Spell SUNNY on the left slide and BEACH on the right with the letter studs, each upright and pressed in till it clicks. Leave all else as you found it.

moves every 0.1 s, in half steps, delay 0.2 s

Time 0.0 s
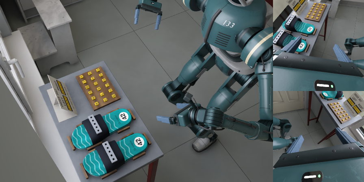C556 R515763530482559421410458489110e585760608 L534757400438562547573525563110e633759380

hold
R500496500 L500496500
R500486500e500486500 L500486500e500486500
R500470500e500468500 L500470500e500470500
R500456500e500458500 L500456500e500456500
R500448500e496454501 L500448500e497452497
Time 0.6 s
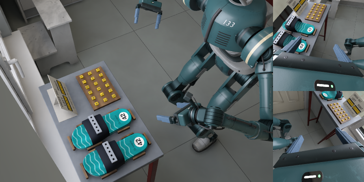C556 R515760530482559421410458489110e585757608 L534754400438562547573525563110e633756379

R500448500e496454501 L500446500e497452497
R500454500e497456501 L500452500e498456499
R500458500e500458500 L500458500e500458500
R500460500e500458500 L500462500e502460501
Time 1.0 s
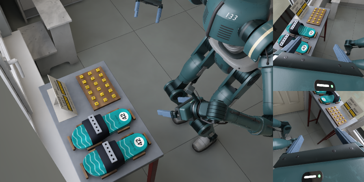C556 R515749530482559421410458489110e584748609 L534743400438562547573526563110e633747379

R500460500e501458498 L500462500e502460501
R500458500e501458498 L500460500e500458500
R500456500e500458500 L500456500e500456500
R500458500e500458500 L500458500e500458500
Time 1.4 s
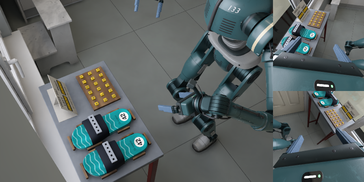C556 R515742530482559421410458489110e584741609 L534736400438562547573525563110e633740379

R500462500e503458499 L500460500e500460500
R500470500e507460498 L500470500e503462503
R500482500e507472498 L500482500e503476503
hold
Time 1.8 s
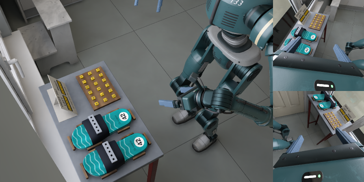C556 R515733530482559421410458489110e584732608 L534727400438562547573525563110e633731379

hold
hold
hold
B501500501
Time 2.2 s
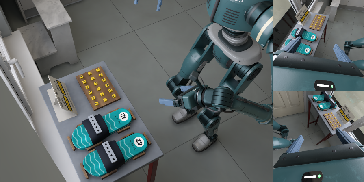C556 R515732530482559421410458489110e585729608 L534726400438562547573525563110e633728380

B508500504
B521500509
B536500515
B548500521
B557500525
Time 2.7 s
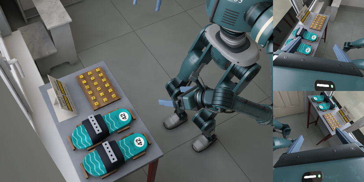C556 R511732526483559421410458488110e576729604 L531725396437562546572526564110e630728376

B563500527
B565501528
B563501528
B556500526
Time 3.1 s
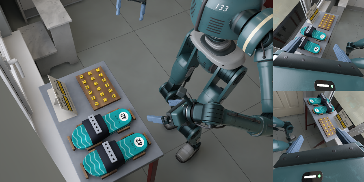C556 R488732506489559420411458481110e546729587 L518725378434562541567526569110e617728365

B548500522
B537500516
B523500510
hold
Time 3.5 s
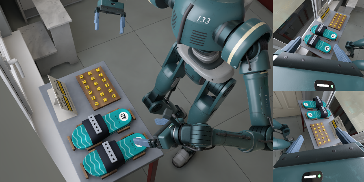C556 R470732487494559420412458476110e527729575 L508726361431562537563525573110e610728357

hold
hold
hold
hold
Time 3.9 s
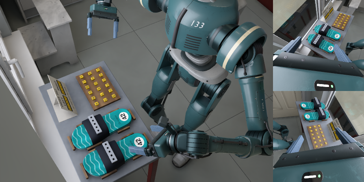C556 R465732481496559419413458474110e520729570 L506726356431562536562525575110e607728353

hold
hold
R497514494504498497483 L504500502
R492532486509498496466 L504500505
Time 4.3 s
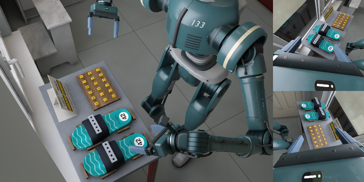C556 R465732482496559419413458474110e520729571 L506726357431562536562525575110e607728354

R483554477514496492500 L508500507
R478572470518496487460 L509500509
R473584462524494486468 L510500510
R469586458526492487460 L510500510
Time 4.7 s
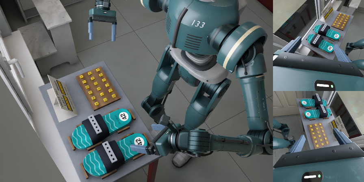C556 R463740478500565424412464469087e510726571 L507726357431562536561526575110e609728354

R467572457523494488500 L511500509
R470554458520496488500 L511500506
R471546461517496489472 L510500508
R472550468516496491500 L510500508
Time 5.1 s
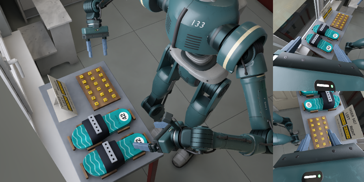C556 R457756469511576436411479460051e487717567 L509726359431562536561525575110e612728354

R474556472518496492500e453534444 L510500508
R481560473519496490500e473566437 L510500508
R488570480517496489500e485564441 L509500509
R494576490514496492500e493548455 L510500508
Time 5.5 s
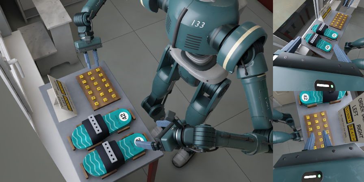C556 R452767462518583447411491455027e475721556 L511726361431562536561525575110e614728355

R499564497509496496500 L510500508
R500544500 L508500507
R499522502500500500500
hold
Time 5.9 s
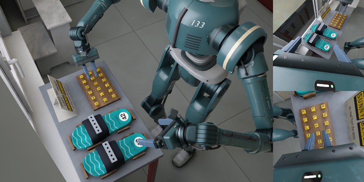C556 R450781460525586455412500452027e475729550 L513726363431562536562525575110e616728356

L500500500
hold
hold
hold
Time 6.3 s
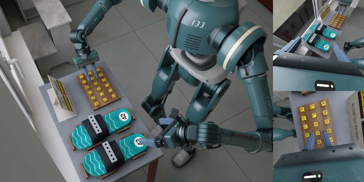C556 R450783460524586455412500453027e475729550 L513726363431562536562525575110e616728356

R508504490
R513508480
R522512469
R527516464
R527520464
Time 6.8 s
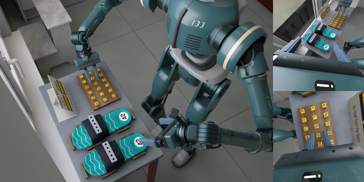C556 R453785457525586455412500453027e475732547 L513726363431562536562525575110e616728356

R521522470
R511524483
R504522493
R501514498
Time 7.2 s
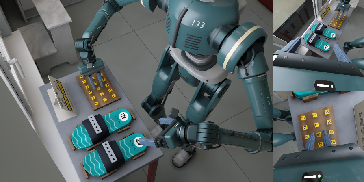C556 R457789451524586455412500453027e476736543 L513726363431562536562525575110e616728356

hold
R499500502
R499500502500500500473
hold
